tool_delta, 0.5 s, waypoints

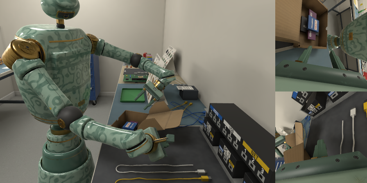R 117 458 660, 56 49 67, 34 60 -72, 0. L 24 420 985, -71 66 -25, -70 -59 41, 60. Base. Camera 1340, 1 34 94, 100 -2 0

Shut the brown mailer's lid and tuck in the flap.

R511467567498500499500 L499500500500500500500 B500500500
